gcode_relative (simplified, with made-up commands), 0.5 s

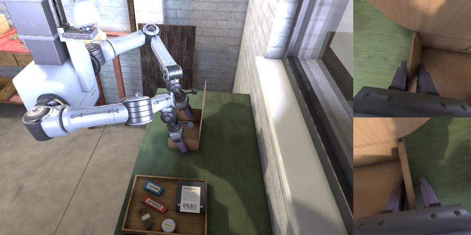R 524 22 23, 39 -13 -91, -5 -99 12, 36. L 535 257 46, 45 5 -89, -5 -100 -7, 25. Base. Camera 586 -842 1000, -9 74 -67, 99 11 0

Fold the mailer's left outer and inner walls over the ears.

T1 G91 G1 X-0.6 Y-0.2 Z-0.2 A0.3 B-0.3 C-0.3 S36.4
T2 G91 G1 X-0.8 Y0.4 Z-4.8 A0.0 B0.0 C0.0 S15.2
